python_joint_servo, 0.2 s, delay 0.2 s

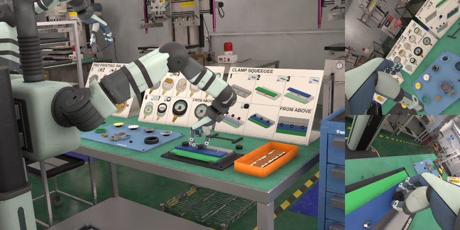R joints 127 32 -4 77 -31 -69 -106, 483 -314 847, 0 0 -100, -32 95 0, 18, tips 12 23 104, 20 53 105, 5 56 105, -9 35 49. L joints 169 17 57 86 75 -41 -28, 442 122 1218, 0 0 -100, -100 0 0, 81, tips 13 10 103, 18 -89 104, 3 -89 105, -11 -90 102. Torso joints 627. Base. Camera -610 -1126 1298, 74 63 -24, 64 -77 -6
right.servo_j([2.215, 0.550, -0.061, 1.336, -0.545, -1.208, -1.849])
right.gripper.move(0.018)
right.move_thumb(0.012, 0.023, 0.104)
right.move_index(0.020, 0.053, 0.105)
right.move_middle(0.005, 0.056, 0.105)
right.move_ring(-0.009, 0.035, 0.049)
left.servo_j([2.958, 0.296, 0.987, 1.498, 1.307, -0.723, -0.484])
left.gripper.move(0.081)
left.move_thumb(0.013, 0.010, 0.103)
left.move_index(0.018, -0.089, 0.104)
left.move_middle(0.003, -0.089, 0.105)
left.move_ring(-0.011, -0.090, 0.102)
torso.move(0.627)
base.move(0.000, 0.000, 0.000)

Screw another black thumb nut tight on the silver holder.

right.servo_j([2.530, 0.673, -0.149, 1.804, -0.240, -0.496, -1.389])
right.gripper.move(0.004)
right.move_thumb(0.014, 0.038, 0.100)
right.move_index(0.019, 0.047, 0.103)
right.move_middle(0.005, 0.048, 0.102)
right.move_ring(-0.009, 0.036, 0.047)
left.servo_j([2.956, 0.295, 0.985, 1.495, 1.306, -0.722, -0.486])
